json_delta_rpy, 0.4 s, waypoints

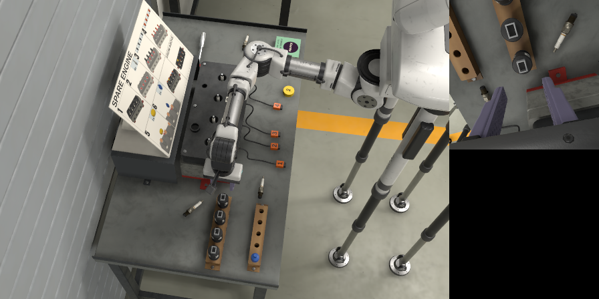R 651 311 160, 0 0 -100, 100 -4 0, 46. Base. Camera 530 1017 1681, 8 -48 -87, -99 -16 0

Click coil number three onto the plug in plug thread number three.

{"arm": {"position": {"x": -1.3, "y": 7.8, "z": -97.9}, "rotation": {"roll": 0.4, "pitch": 0.1, "yaw": 2.2}}}
